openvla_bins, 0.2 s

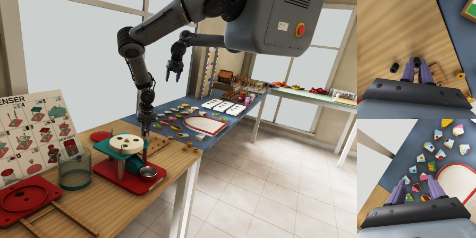R -42 -253 1433, -21 72 66, 96 2 29, 57. L -182 76 1222, -13 93 35, 95 1 31, 17. Base. Camera 550, 12 -93 -35

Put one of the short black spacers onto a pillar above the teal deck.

128 128 128 128 128 128 155 132 122 112 131 108 121 23 128 128 128
